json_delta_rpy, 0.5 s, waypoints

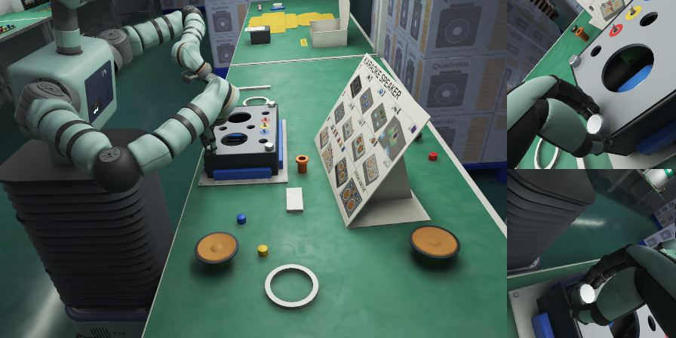R 454 -135 98, 0 0 -100, -53 85 1, 32, tips 13 17 105, 17 62 106, 3 62 105. L 458 143 97, -1 -1 -100, -99 -10 1, 31, tips 13 -18 104, 18 -62 105, 3 -61 106. Base. Camera 672 -1042 612, -10 83 -54, 99 5 -9

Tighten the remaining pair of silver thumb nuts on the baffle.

{"right": {"position": {"x": 0.0, "y": -0.8, "z": 0.6}, "rotation": {"roll": -0.1, "pitch": -0.4, "yaw": 23.4}, "thumb": {"thumb_x": 0.2, "thumb_y": -0.6, "thumb_z": 0.0}, "index": {"index_x": 0.0, "index_y": 0.2, "index_z": 0.0}, "middle": {"middle_x": 0.0, "middle_y": 0.1, "middle_z": 0.0}}, "left": {"position": {"x": 1.5, "y": 0.4, "z": 1.3}, "rotation": {"roll": 0.7, "pitch": -0.6, "yaw": 23.4}, "thumb": {"thumb_x": 0.1, "thumb_y": -0.1, "thumb_z": 0.0}, "index": {"index_x": 0.0, "index_y": -0.4, "index_z": 0.0}, "middle": {"middle_x": 0.0, "middle_y": -0.1, "middle_z": 0.0}}, "base": {"forward": -0.1, "left": 0.0, "turn_left": 0.0}}
